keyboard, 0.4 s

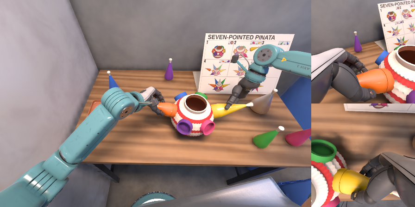R 286 445 321, -60 49 -63, 37 87 33, 37, tips 14 18 124, 21 72 125, 4 68 125. L 24 440 329, 57 82 0, -1 0 -100, 37, tips 14 -15 125, 21 -69 125, 4 -66 125. Base. Camera 570, 0 79 61, 100 0 0

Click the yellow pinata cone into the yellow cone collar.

R> d4 r3 x15 L> a4 r2 x15 thumb -2 3 1 index 0 -2 0 middle 0 -1 0
